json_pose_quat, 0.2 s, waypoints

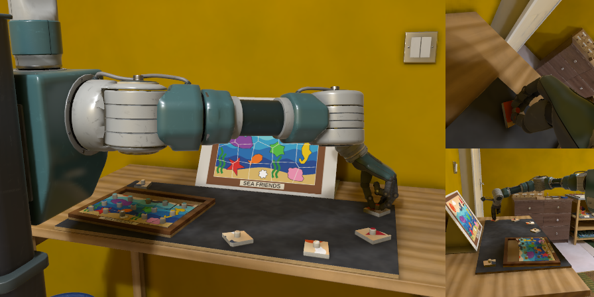R 598 -531 34, -1 -1 -100, 13 -99 1, 6, tips 15 36 124, 24 57 125, 7 58 125, -10 40 63, -21 39 57. Base. Camera -539 -505 432, 92 31 -23, 31 -95 -2
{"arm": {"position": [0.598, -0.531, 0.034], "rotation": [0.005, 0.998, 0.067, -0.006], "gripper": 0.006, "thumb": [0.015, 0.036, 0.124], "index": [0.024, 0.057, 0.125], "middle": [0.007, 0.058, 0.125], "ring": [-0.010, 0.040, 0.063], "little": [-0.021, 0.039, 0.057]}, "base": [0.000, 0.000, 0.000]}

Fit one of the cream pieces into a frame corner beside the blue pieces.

{"arm": {"position": [0.598, -0.529, 0.043], "rotation": [0.003, 0.997, 0.072, -0.005], "gripper": 0.000, "thumb": [0.016, 0.044, 0.122], "index": [0.023, 0.054, 0.124], "middle": [0.006, 0.053, 0.123], "ring": [-0.010, 0.040, 0.061], "little": [-0.020, 0.039, 0.055]}}
